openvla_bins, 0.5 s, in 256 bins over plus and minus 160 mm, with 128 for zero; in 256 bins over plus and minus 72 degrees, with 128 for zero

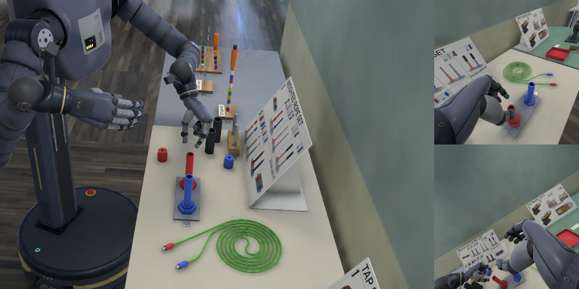R -208 -99 1090, 50 -8 86, 82 35 -45, 49, tips 15 15 124, 21 79 126, 4 79 125, -12 80 122, -27 82 110. L -79 -9 1447, -28 94 18, -89 -32 32, 15, tips 14 -26 125, 15 -67 126, 6 -43 74, -10 -40 66, -22 -39 59. Base. Camera 1024, 9 -81 -58

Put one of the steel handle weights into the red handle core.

128 128 128 128 128 128 133 128 128 128 128 128 128 128 128 128 128 128 128 128 128 128 128 128 128 128 128 128 118 128 147 129 130 108 129 127 117 153 128 128 128 128 128 128 128 128 128
